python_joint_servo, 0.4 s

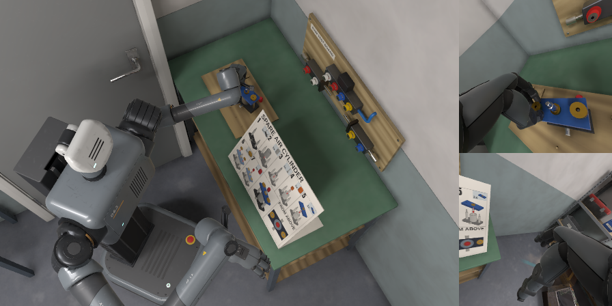R joints 72 47 -59 112 -130 89 -105, 506 2 295, 0 0 -100, 100 0 0, 96, tips 17 -13 122, 29 106 124, 6 107 125, -18 107 121. L joints -25 14 40 111 -5 -82 62, 181 667 107, -1 0 -100, 18 -98 0, 16, tips 18 -32 122, 25 -64 124, 6 -64 123, -13 -40 64. Torso joints 731. Camera 621 -265 1745, -20 35 -91, 91 41 -4
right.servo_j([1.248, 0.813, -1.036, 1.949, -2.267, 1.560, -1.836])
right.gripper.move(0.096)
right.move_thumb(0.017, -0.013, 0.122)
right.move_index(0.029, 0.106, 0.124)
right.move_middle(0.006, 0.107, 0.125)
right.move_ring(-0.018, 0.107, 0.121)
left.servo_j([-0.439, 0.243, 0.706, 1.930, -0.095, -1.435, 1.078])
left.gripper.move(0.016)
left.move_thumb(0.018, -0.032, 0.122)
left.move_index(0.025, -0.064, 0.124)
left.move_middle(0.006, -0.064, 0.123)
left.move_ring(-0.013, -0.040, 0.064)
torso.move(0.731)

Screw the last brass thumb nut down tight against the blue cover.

left.servo_j([-0.790, 0.401, 0.729, 1.985, 0.646, -0.950, 0.258])
left.gripper.move(0.000)
left.move_thumb(0.019, -0.054, 0.114)
left.move_index(0.024, -0.051, 0.120)
left.move_middle(0.006, -0.052, 0.120)
left.move_ring(-0.013, -0.040, 0.060)
